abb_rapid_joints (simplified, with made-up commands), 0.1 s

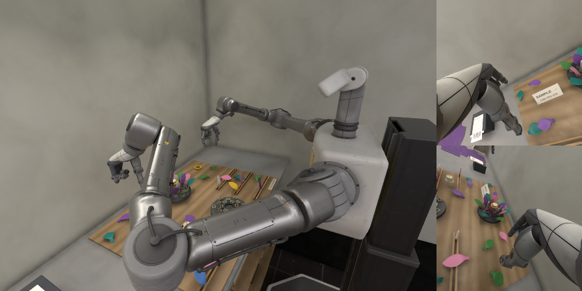R joints 61 62 -37 107 90 -73 4, 662 -218 204, -5 6 -100, 63 78 2, 32, tips 13 16 134, 16 82 136, 7 47 80, -11 43 71. L joints 63 70 -40 116 64 -91 61, 662 321 260, 0 0 -100, -99 -12 0, 73, tips 9 10 133, 17 -111 135, 7 -47 80, -11 -43 71. Torso joints 629. Base. Camera 101 726 641, 44 -81 -38, -88 -47 -3
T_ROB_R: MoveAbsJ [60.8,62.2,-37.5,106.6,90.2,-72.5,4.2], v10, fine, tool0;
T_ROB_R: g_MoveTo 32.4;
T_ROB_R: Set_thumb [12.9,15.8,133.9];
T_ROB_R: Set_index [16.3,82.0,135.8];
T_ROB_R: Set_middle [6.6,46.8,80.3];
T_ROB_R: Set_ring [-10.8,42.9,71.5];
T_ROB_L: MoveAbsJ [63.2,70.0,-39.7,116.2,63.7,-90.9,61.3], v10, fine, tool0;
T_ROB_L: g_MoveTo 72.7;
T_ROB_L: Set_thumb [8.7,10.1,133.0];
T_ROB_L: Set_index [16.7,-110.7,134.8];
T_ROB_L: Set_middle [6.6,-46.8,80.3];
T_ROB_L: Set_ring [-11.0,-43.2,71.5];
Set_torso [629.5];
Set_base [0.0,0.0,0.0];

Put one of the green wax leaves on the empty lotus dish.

T_ROB_R: MoveAbsJ [60.7,58.7,-36.9,100.2,98.3,-75.4,-11.6], v300, fine, tool0;
T_ROB_R: g_MoveTo 20.1;
T_ROB_R: Set_thumb [14.4,24.3,133.9];
T_ROB_R: Set_index [16.3,72.7,135.7];
T_ROB_R: Set_middle [6.4,46.8,80.5];
T_ROB_R: Set_ring [-10.9,43.0,71.9];
T_ROB_L: g_MoveTo 72.9;
T_ROB_L: Set_thumb [8.8,9.9,133.1];
T_ROB_L: Set_index [16.6,-112.5,134.8];
T_ROB_L: Set_middle [6.4,-46.7,80.5];
T_ROB_L: Set_ring [-10.8,-43.0,72.1];
Set_base [0.1,0.0,0.0];
